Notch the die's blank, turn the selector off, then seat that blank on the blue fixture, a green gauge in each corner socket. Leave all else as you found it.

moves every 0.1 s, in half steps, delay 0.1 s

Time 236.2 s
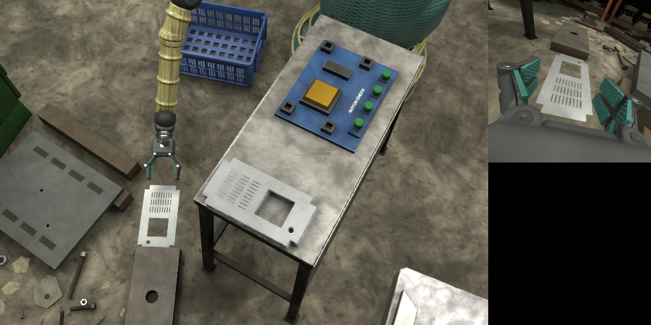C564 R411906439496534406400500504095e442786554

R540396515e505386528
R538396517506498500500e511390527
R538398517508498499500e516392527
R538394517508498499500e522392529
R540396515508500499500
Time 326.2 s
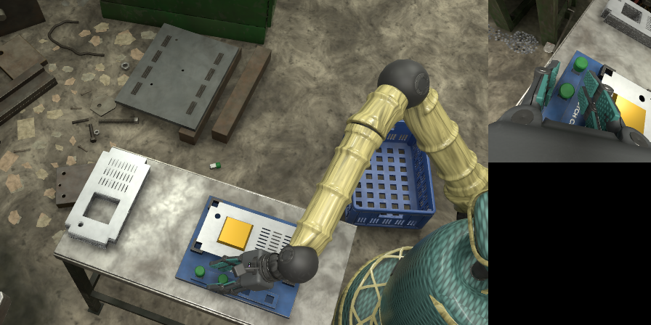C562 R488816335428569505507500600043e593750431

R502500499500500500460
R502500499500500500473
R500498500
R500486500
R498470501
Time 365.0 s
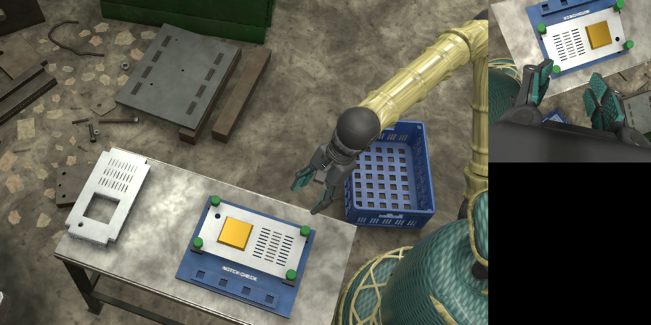C562 R541785376470593478441500581062e651742465

done
